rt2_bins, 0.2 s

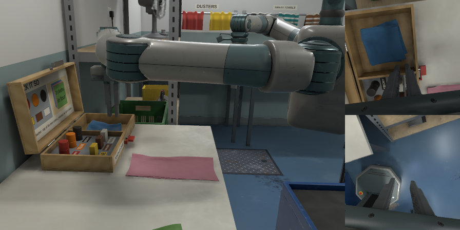R 389 -249 158, 0 0 -100, 0 -100 0, 40. L 692 222 108, 0 0 -100, -89 -46 0, 14. Base. Camera 40 1006 426, 44 -84 -31, -88 -47 1

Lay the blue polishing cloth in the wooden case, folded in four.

0 128 128 128 128 128 128 175 134 134 117 128 128 125 237 128 128 128
